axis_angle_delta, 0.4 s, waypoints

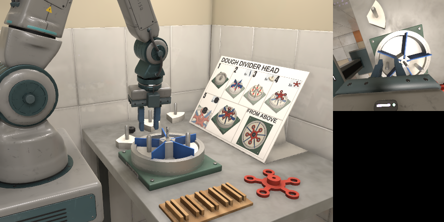R 388 133 944, 3 16 -99, 99 -17 0, 32. Base. Camera 23 -659 1257, 45 84 -30, 88 -47 0

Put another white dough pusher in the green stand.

position: 6.5 13.1 0.8; rotation: -0.95 0.17 0.25 4.2
base: 0.0 0.0 0.0
